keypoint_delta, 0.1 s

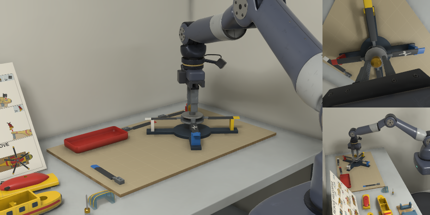R 93 438 1365, 0 100 0, 17 0 -99, 35. Base. Camera 533, 0 31 95, 100 1 0

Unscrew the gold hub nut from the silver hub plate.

R500500500527500498475500502 B500500500
